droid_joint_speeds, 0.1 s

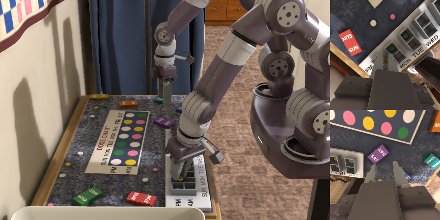R joints 4 14 20 104 0 42 -25, 425 -216 888, 1 0 -100, 35 -94 0, 41. L joints 12 -3 44 108 36 27 -97, 389 195 851, 19 -24 -95, -81 -59 -1, 14. Torso joints 599. Base. Camera 430 1117 1466, 0 -90 -43, -100 0 0

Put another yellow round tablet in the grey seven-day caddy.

[0.00, 0.00, 0.00, 0.00, 0.00, 0.00, 0.00, 0.57, 0.03, 0.03, 0.06, -0.01, 0.02, -0.07, -0.10, 0.87, 0.000, 0.000, 0.000, 0.00]
